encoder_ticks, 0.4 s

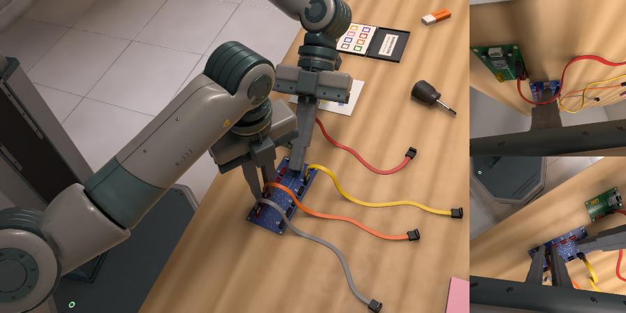R joints 35 16 -57 96 38 -102 106, 526 -60 39, 1 0 -100, 74 67 1, 14. L joints 33 24 -51 76 87 -62 -74, 569 11 27, -7 -75 -65, 99 -10 2, 0. Torso joints 886. Camera 694 -451 683, -29 55 -79, 95 28 -15
2452,2232,1405,3143,2482,889,3249,14,2426,2317,1466,2913,3033,1339,1204,0,886

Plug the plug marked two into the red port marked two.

2451,2239,1407,3145,2486,891,3246,0,2425,2309,1451,2894,3011,1340,1210,0,884
